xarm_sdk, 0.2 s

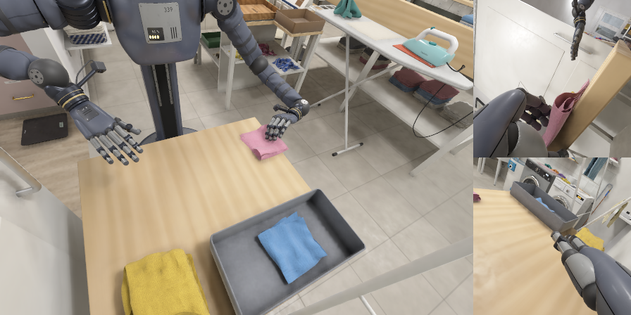R 441 -217 902, 13 24 -96, 91 37 21, 30, tips 56 104 75, 27 143 97, 5 154 102, -18 145 98, -40 123 85. L 499 279 803, 53 -65 -55, 0 65 -76, 42, tips 15 -18 125, 21 -75 126, 4 -75 126, -12 -75 122, -28 -77 109. Base. Camera 926 -160 1389, -52 36 -77, 44 89 12
right.set_servo_cartesian([440.9, -217.2, 901.5, 167.5, -9.9, 114.2])
right.set_gripper_position(262)
right.move_thumb(55.7, 103.8, 74.5)
right.move_index(26.9, 143.3, 96.6)
right.move_middle(4.5, 153.6, 102.1)
right.move_ring(-17.8, 144.8, 97.8)
right.move_little(-40.0, 122.8, 85.2)
left.set_servo_cartesian([499.3, 279.5, 802.5, -125.7, 19.9, -154.5])
left.set_gripper_position(369)
left.move_thumb(15.1, -18.3, 124.6)
left.move_index(20.7, -74.7, 125.8)
left.move_middle(3.6, -75.3, 125.6)
left.move_ring(-12.2, -75.5, 121.8)
left.move_little(-27.6, -77.4, 109.0)
base.move(0.0, 0.0, 0.0)

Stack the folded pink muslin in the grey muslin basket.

right.set_servo_cartesian([440.2, -216.6, 900.4, 167.6, -9.9, 114.2])
right.set_gripper_position(263)
right.move_thumb(55.4, 103.5, 74.6)
right.move_index(27.0, 143.4, 96.5)
right.move_ring(-17.9, 144.9, 97.6)
left.set_servo_cartesian([499.2, 279.5, 802.6, -125.7, 19.8, -154.5])
left.set_gripper_position(371)
left.move_thumb(15.2, -18.1, 124.7)
left.move_index(20.7, -74.8, 125.8)
left.move_middle(3.6, -75.4, 125.5)
left.move_little(-27.5, -77.6, 109.0)
